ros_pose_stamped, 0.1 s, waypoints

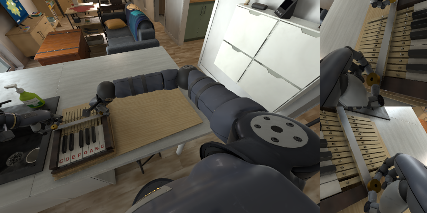R 568 12 988, 0 0 -100, 86 51 0, 9, tips 17 30 106, 18 64 108, 6 44 68, -10 40 60, -21 40 55. L 612 227 988, 0 0 -100, -44 90 0, 10, tips 18 -29 106, 18 -64 108, 7 -45 63, -10 -43 56, -22 -42 51. Base. Camera 112 -41 1497, 51 -34 -79, -55 -83 0
right_pose: {position: {x: 0.5683, y: 0.0119, z: 0.9878}, orientation: {x: -0.496, y: -0.868, z: 0.002, w: 0.001}}
right_gripper: {position: 0.0088}
right_thumb: {thumb_x: 0.0169, thumb_y: 0.0300, thumb_z: 0.1059}
right_index: {index_x: 0.0176, index_y: 0.0638, index_z: 0.1076}
right_middle: {middle_x: 0.0064, middle_y: 0.0437, middle_z: 0.0685}
right_ring: {ring_x: -0.0099, ring_y: 0.0404, ring_z: 0.0605}
right_little: {little_x: -0.0212, little_y: 0.0397, little_z: 0.0551}
left_pose: {position: {x: 0.6119, y: 0.2270, z: 0.9881}, orientation: {x: 0.225, y: -0.974, z: 0.001, w: 0.000}}
left_gripper: {position: 0.0102}
left_thumb: {thumb_x: 0.0179, thumb_y: -0.0294, thumb_z: 0.1060}
left_index: {index_x: 0.0175, index_y: -0.0641, index_z: 0.1081}
left_middle: {middle_x: 0.0066, middle_y: -0.0451, middle_z: 0.0628}
left_ring: {ring_x: -0.0099, ring_y: -0.0431, ring_z: 0.0560}
left_little: {little_x: -0.0220, little_y: -0.0421, little_z: 0.0508}
base: {forward: 0.0000, left: 0.0000, turn_left: 0.000}

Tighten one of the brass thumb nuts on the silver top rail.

right_pose: {position: {x: 0.5687, y: 0.0122, z: 0.9882}, orientation: {x: -0.624, y: -0.782, z: 0.002, w: 0.001}}
right_gripper: {position: 0.0000}
right_thumb: {thumb_x: 0.0175, thumb_y: 0.0350, thumb_z: 0.1038}
right_index: {index_x: 0.0186, index_y: 0.0559, index_z: 0.1045}
right_middle: {middle_x: 0.0064, middle_y: 0.0437, middle_z: 0.0664}
right_ring: {ring_x: -0.0099, ring_y: 0.0404, ring_z: 0.0593}
right_little: {little_x: -0.0211, little_y: 0.0402, little_z: 0.0538}
left_pose: {position: {x: 0.6133, y: 0.2262, z: 0.9882}, orientation: {x: 0.073, y: -0.997, z: 0.001, w: 0.001}}
left_gripper: {position: 0.0000}
left_thumb: {thumb_x: 0.0178, thumb_y: -0.0352, thumb_z: 0.1032}
left_index: {index_x: 0.0187, index_y: -0.0572, index_z: 0.1047}
left_middle: {middle_x: 0.0066, middle_y: -0.0443, middle_z: 0.0633}
left_ring: {ring_x: -0.0101, ring_y: -0.0430, ring_z: 0.0559}
left_little: {little_x: -0.0216, little_y: -0.0421, little_z: 0.0507}
